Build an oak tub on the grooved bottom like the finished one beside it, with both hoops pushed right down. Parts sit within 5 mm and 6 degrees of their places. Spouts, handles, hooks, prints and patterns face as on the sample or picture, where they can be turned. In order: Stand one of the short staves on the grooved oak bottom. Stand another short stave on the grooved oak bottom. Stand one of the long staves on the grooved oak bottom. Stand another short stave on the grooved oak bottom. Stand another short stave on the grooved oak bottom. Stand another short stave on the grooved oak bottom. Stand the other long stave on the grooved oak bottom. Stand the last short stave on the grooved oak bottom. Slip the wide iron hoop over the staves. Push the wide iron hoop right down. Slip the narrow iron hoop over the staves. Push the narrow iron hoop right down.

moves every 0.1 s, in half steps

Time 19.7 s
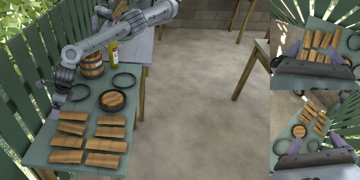C541 R450613511488578438429449451094e413537606 L406656401460591501502500600094e498575446

B503500456
B502500465
B501500474
B501500482
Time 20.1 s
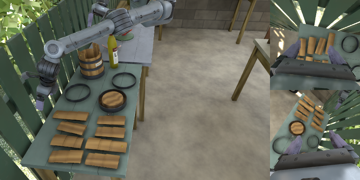C541 R444613519481578440424450458094e417537618 L389656414460592505512500599094e483575450

B501500491
hold
hold
hold
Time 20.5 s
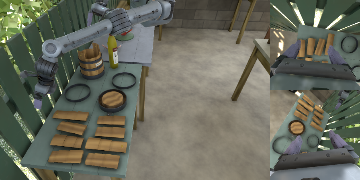C541 R443613519481578440424450459094e417536620 L387656415460591505513500599094e481575450

hold
R500502500 L500502500
R500508500e500508500 L500508500e500508500
R500518500e500518500 L500518500e500518500
R500528500e500528500 L502528501e500528500
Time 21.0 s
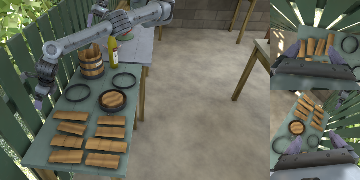C541 R443615519481578440424450459094e417538620 L387658415460591505513500599094e481577450

R500536500e500536500 L500536500e500536500
R500546500e498544499 L500546500e499544502
R502548501e497546498 L500550500e499546502
R500546500e498544499 L500546500e500544500
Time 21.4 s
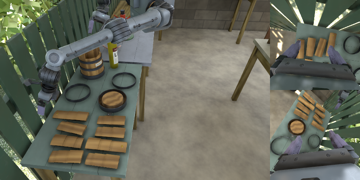C541 R443625519481578440424449459094e417548619 L387668415460591505513500599094e480587450

R500542500e500542500 L500540500e500542500
R500540500e500540500 L500540500e500540500
R500538500e500538500 L500538500e500536500
R500540500e500538500 L500538500e500538500
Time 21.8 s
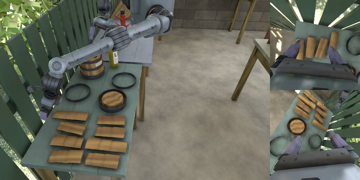C541 R443634519481578440424450459094e417557619 L387677415460591505513500599094e480596450

R500538500e500538500 L500536500e500538500
R500536500e502538501 L500536500e500536500
R500538500e502540501 L500538500e500538500
R500540500e500542500 L500540500e500542500
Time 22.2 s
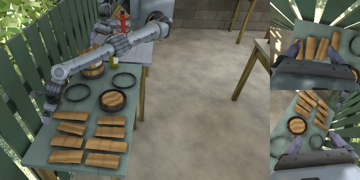C541 R443643519481578440424450459094e417565619 L387686415460591505513500599094e480604450

R500540500e500540500 L500542500e500542500
R500538500e500538500 L500540500e500540500
R500538500e500538500 L500538500e500538500
R500538500e500538500 L500538500e500538500
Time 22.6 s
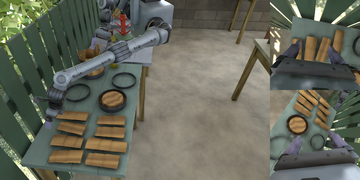C541 R443651519481578440424449459094e417574619 L387695415460591505513500599094e480613450

R500538500e500538500 L500536500e500536500
R500538500e500538500 L500538500e500538500
R500538500e500538500 L500538500e500538500
R500532500e501534503 L500532500e500534500
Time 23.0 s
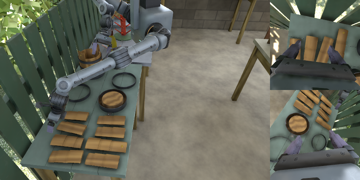C541 R443660519481578440424450459094e417583619 L387703415460591505513500599094e480622450

R500522500e504528505 L500520500e503526499
R500510500 L500510500
hold
L498500499
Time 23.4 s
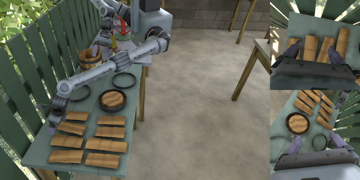C541 R443662519481578440424449459094e417586620 L387706415460591505513500599094e481625450

hold
hold
L500514500500500504492
L499530497501500510500
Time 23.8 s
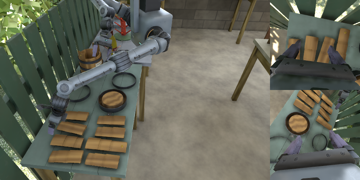C541 R443663519481578440424450459094e417586620 L387707415458591505513500599094e481626449

L502556492503498515500
L503574488503498523500
L504578486502500524500
L504572486503500523500
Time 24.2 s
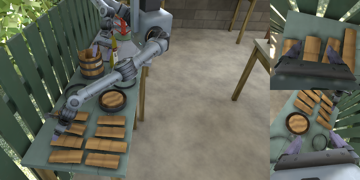C541 R443663519481578440424450459094e417586620 L387721412446584507512500599086e488636444

L499550490502500517500
L499528495501500510500
L498510499
hold
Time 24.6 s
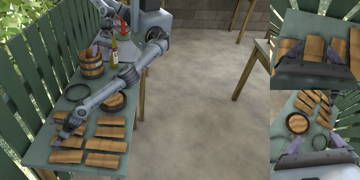C541 R443663519481578440424450459094e417586620 L387729411439579508512500599086e491643443

hold
hold
L500504500
L500508500499498502500
L499516502
